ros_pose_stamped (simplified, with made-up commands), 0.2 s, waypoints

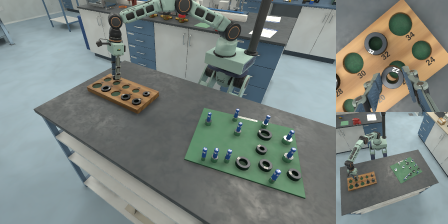R 660 -354 96, 18 -5 -98, -27 -96 0, 43. Base. Camera 1169 498 617, -57 -50 -65, -66 75 -1
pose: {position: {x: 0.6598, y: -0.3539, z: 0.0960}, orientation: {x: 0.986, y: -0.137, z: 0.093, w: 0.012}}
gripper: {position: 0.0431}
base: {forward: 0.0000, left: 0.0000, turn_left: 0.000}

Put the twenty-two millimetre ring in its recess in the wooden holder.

pose: {position: {x: 0.6641, y: -0.3662, z: 0.0883}, orientation: {x: 0.986, y: -0.136, z: 0.099, w: 0.017}}
gripper: {position: 0.0331}
